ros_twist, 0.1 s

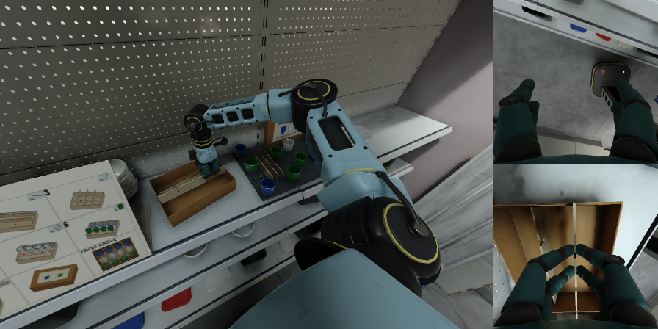R 530 -235 92, 0 4 -100, -100 7 0, 0, tips 18 -7 130, 19 6 131, -19 7 131, -19 -7 130. L 342 441 124, 0 0 -100, 0 -100 0, 112, tips 19 66 131, 19 -66 131, -19 -66 131, -19 66 131. Base. Head -42 43. Camera 115 -54 543, 54 -49 -69, -67 -74 0

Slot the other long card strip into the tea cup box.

right_twist: {linear: {x: -0.001, y: 0.001, z: -0.048}, angular: {x: -0.07, y: 0.04, z: 0.00}}
right_gripper: {position: 0.000}
right_thumb: {thumb_x: 0.000, thumb_y: 0.000, thumb_z: 0.000}
right_index: {index_x: 0.000, index_y: 0.000, index_z: 0.000}
right_middle: {middle_x: 0.000, middle_y: 0.000, middle_z: 0.000}
right_ring: {ring_x: 0.000, ring_y: 0.000, ring_z: 0.000}
left_twist: {linear: {x: 0.000, y: 0.000, z: 0.000}, angular: {x: 0.00, y: 0.00, z: 0.00}}
left_gripper: {position: 0.112}
left_thumb: {thumb_x: 0.000, thumb_y: 0.000, thumb_z: 0.000}
left_index: {index_x: 0.000, index_y: 0.000, index_z: 0.000}
left_middle: {middle_x: 0.000, middle_y: 0.000, middle_z: 0.000}
left_ring: {ring_x: 0.000, ring_y: 0.000, ring_z: 0.000}
cmd_vel: {linear: {x: 0.000, y: 0.000}, angular: {z: 0.00}}
head: {pan: 0.00, tilt: 0.00}
